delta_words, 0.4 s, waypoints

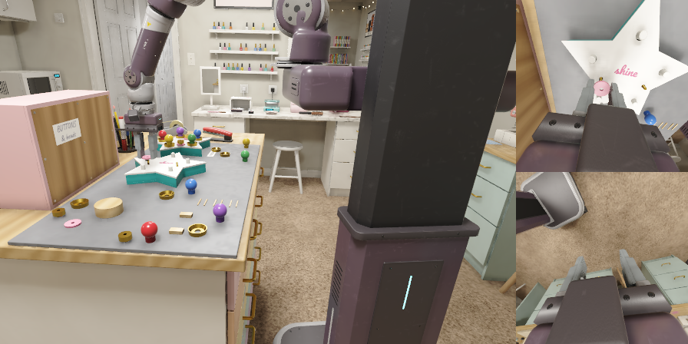R 511 170 1048, 0 100 0, 13 0 99, 63. L -328 269 865, 0 100 0, 100 0 -10, 29. Base. Camera 348, 1 35 94, 100 -2 0

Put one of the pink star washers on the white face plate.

R near 1 tipaway 0 L right 1 away 3 ccw 1 close 6
